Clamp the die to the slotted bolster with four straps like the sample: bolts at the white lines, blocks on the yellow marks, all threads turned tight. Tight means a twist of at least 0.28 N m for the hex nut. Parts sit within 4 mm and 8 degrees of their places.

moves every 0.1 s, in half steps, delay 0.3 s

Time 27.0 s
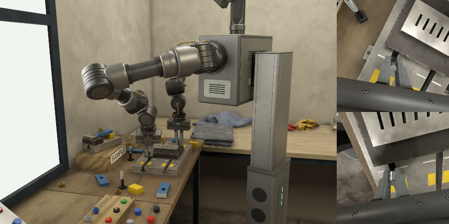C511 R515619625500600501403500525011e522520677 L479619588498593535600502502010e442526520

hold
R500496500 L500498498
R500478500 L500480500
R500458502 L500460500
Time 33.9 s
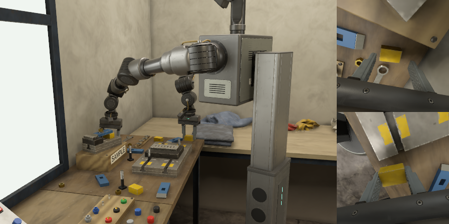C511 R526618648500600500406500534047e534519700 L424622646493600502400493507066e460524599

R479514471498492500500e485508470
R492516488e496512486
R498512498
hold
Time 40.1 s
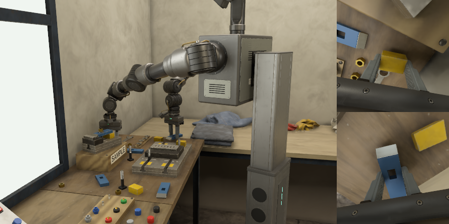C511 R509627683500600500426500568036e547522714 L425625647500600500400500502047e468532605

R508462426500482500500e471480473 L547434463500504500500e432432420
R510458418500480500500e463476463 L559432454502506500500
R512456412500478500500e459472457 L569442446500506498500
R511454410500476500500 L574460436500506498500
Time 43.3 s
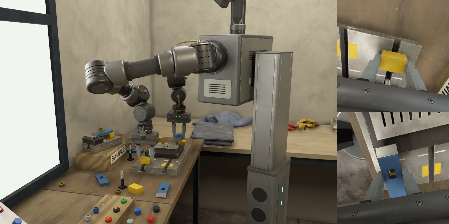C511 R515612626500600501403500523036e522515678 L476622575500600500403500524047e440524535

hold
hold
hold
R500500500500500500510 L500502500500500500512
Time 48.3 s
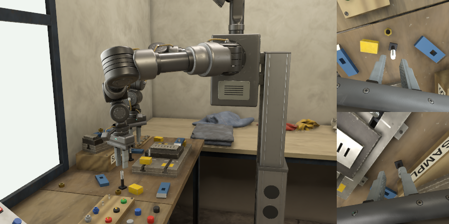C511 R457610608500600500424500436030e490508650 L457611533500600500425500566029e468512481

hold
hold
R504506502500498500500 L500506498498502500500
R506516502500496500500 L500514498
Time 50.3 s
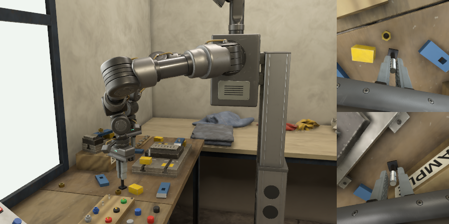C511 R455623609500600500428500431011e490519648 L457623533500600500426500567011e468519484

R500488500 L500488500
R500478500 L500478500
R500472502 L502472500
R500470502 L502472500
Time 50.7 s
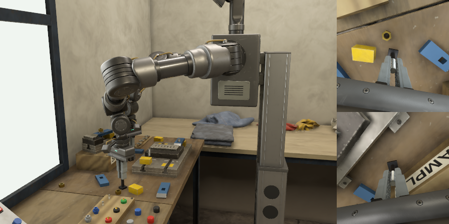C511 R455622609500600500428500431011e490518648 L457622533500600500426500567010e468519483

R502480500 L500480502
hold
R500500500
hold
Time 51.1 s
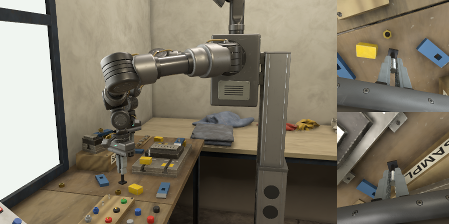C511 R455616609499600500428500431011e490514649 L457616533500600500426500567010e468516482

R502498504 L504498502
R514490516500508500500 L520492509500494500500
R527482533500518500500 L543484521500486500500
R546472555500530500500 L569482538500476500500
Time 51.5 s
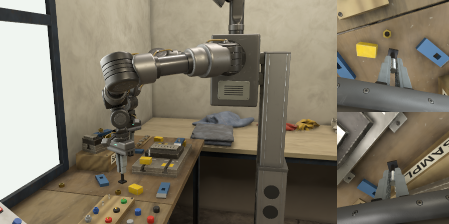C511 R455616610500600500428500431011e490514650 L457616533500600500426500567010e468516482

R560466570500540500500 L589486548500468500500
R566470580498546498500 L601502551500464500500e480520557
R568478582498546498500 L599516549500464498500e478530569
R568488582500546498500 L593522547500466498500e478536579
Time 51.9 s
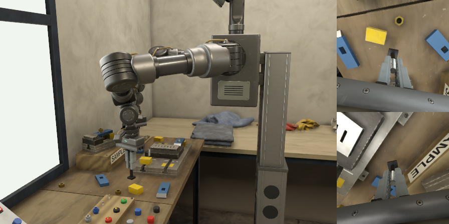C511 R464611620499600501415499447011e491511666 L471613540499600500416500554010e466516487

R570496582502548498500 L587522542500468498500e484540586
R570500582500548498500 L565516532502476500500e490530566
R570500582500546500500 L541508521502486500500e497520544
R566500576500544500500 L520502509
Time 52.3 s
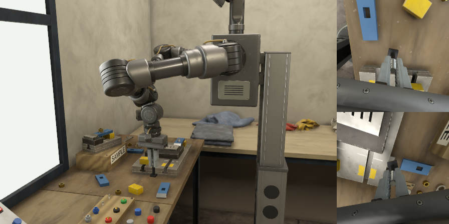C511 R479608638500600500402500480011e498510688 L491618550500600499405500531010e462524504

R560506566500540498500e544502567 L506500502500498500500
R541528549500530498500
R525548531500520500500
R514548518502510500500
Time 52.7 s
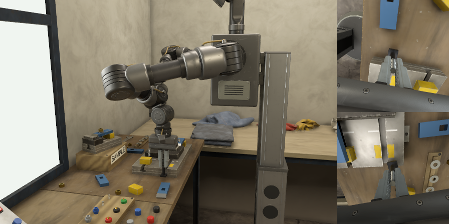C511 R493609654500600500401500513011e508510706 L497619553500600500403500525010e461527509

R508534510
R504516504500502500500
hold
hold
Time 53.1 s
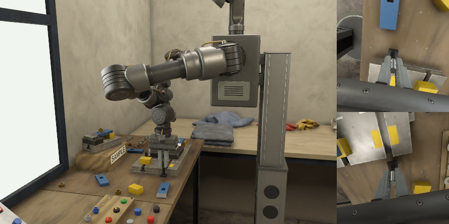C511 R497618659500600500403500523011e511517709 L496619553500600500403500525010e461527510

R500500500
R500500498 L500500502
R498500490 L502500510
R495500480 L504498518
R493500478 L505498522
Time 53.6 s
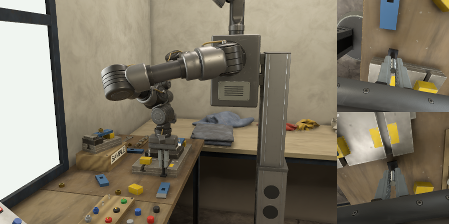C511 R497619659500600500403500523011e512518710 L497619553500600500403500525010e461527510

R493498478 L505500522
R493498476 L507500524
R493500466 L509500532e495488546
R489500446 L513500552e494476578
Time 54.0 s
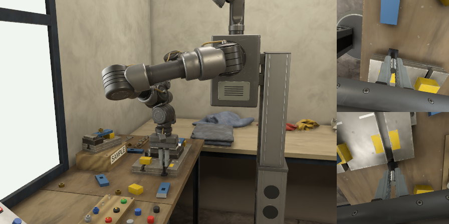C511 R496619655500600500403500523011e509519706 L497619556500600500403500525010e460527515

R484498428 L516498572
R482500420 L518498582
R482500422 L518498578
R488500444e474498443 L514500556
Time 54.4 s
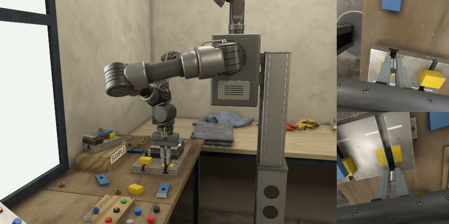C511 R494619646500600500403500523011e503520696 L500619566500600500403500525010e460524530

R493498464e485496466 L509500534
R496500484 L504500516
R500500494
R500500498 L500500502
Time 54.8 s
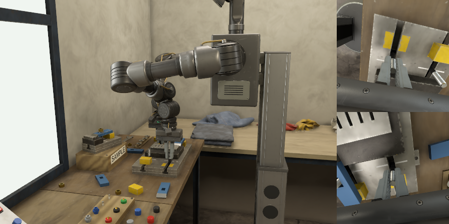C511 R491619632500600500403500523011e497520684 L503619580500600500403500525010e462525544

hold
hold
hold
R500500500500500500514 L500500498500500500514
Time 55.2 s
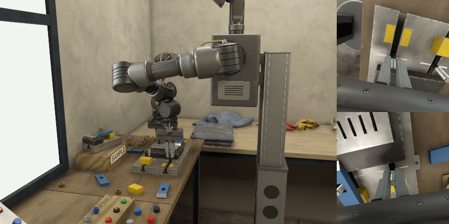C511 R490619631500600500403500523011e497521683 L503619581500600500403500525010e462525545

hold
L500500500
hold
R500490500 L500490500
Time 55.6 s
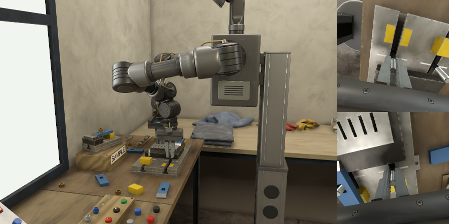C511 R490619631500600500403500523022e497521683 L503619581500600500403500525024e462525544

R500470500 L500470500e496464508
R500452502 L498450500e494428516
R500438504 L498436498e494416512
R497446518500500500524 L484444490498494500530
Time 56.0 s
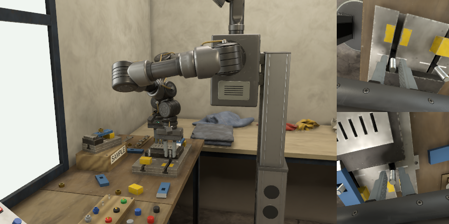C511 R490616630500600500403500523025e497519684 L503616581500600500403500525024e462522545

R487474538 L455472479498486498500
R478500563 L427498468500480498500
R470518581 L411514460500476500500
R469526591 L407520459500474500500
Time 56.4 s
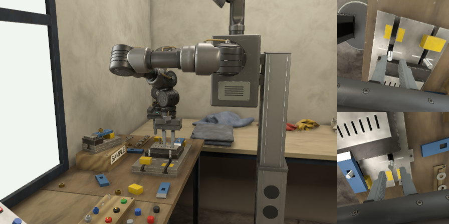C511 R489606635499600500403500523043e498511689 L499606579500600499402500520027e460509542

R471526595e534504555 L407522459500474500500
R471526597 L407524459500472502500
R469526595 L405526457500472502500
R469528595 L407530457500474500500
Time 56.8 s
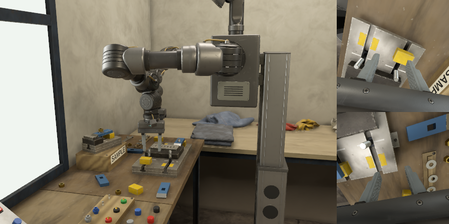C511 R483611654500600500403500523049e506512702 L479610571501600500400501501054e458510522

R467524595 L407532459500474500500
R469526595 L407536461500474502500e505514470
R471526595 L409536459500474502500e503518482
R470524589 L415534462500476502500e504518490
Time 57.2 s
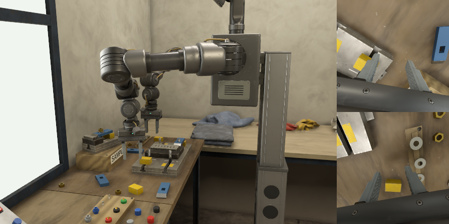C511 R476616674500600500403500523049e513514711 L459616562501600500402501481054e459513511

R472524583 L419530464500478502500
R478524567 L433526470500482502500
R485520542 L455518479500486502500
R493510522 L476508489
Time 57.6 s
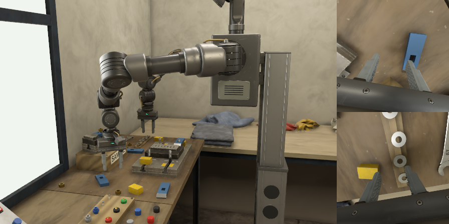C511 R470622694500600500403500523049e516517714 L439623553500600500407500463054e460517509

R498502508 L492502496500498500500
hold
hold
L500500500
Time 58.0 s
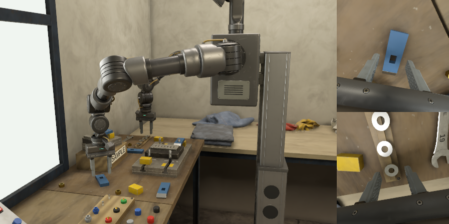C511 R467625701500600500403500523049e516519714 L433626550500600500410500457054e460520509

R502504500 L500504500
R504510498 L500510498
R504516498 L500520498
R502518498 L500530500
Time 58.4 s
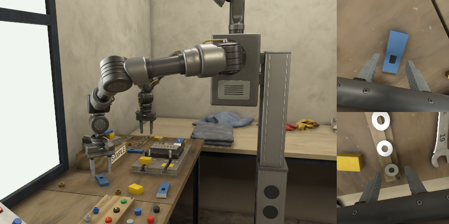C511 R468625700500600500403500523049e516519714 L433626550500600500410500457054e460520510

R500516500 L500528502
R500512500 L500518500
R500508500 L500508500
hold
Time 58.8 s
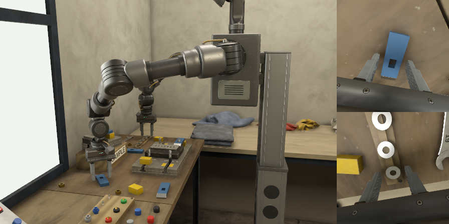C511 R468629700500600500403500523049e516522713 L433632550500600500410500457054e460524511

hold
R500498500500500500460 L500498500500498502460
R500498500500502500460 L500500500500498502460
R500500500500502500460 L500500500500500500460
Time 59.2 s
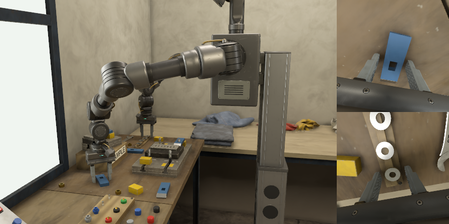C511 R468630700500600500403500523049e515523713 L433633550500600500410500457054e460524511

R502500500500500500461 L500500498500500500460
L500498500500500500490
L500498500500500500490
R500498500 L500496500500500500490
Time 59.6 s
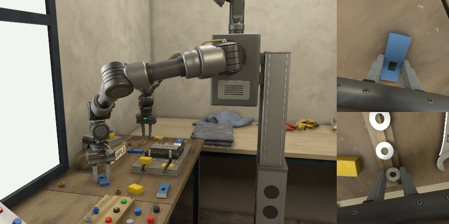C511 R468630700500600500403500524029e516523713 L433633550500600500410500457036e460524511

R500490500 L500488500
R500480500e496480502 L500478500
R502472500 L500470500
R502470500 L502466500
R502480500 L500476500
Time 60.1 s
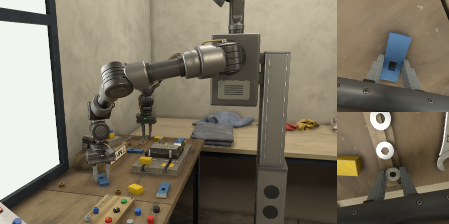C511 R468628700500600500403500524029e516521713 L433632550500600500410500457036e460523510

R500494500
hold
hold
R511494480 L520490503500506500500
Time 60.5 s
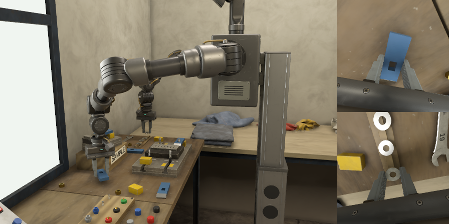C511 R468624700500600500403500524029e516518714 L433627550500600500410500457036e460520509

R527488457 L544478511500514500500
R542480435500500500500 L571466518500522500500
R552476417 L589458526500528500500
R555474408 L593454533500530500500
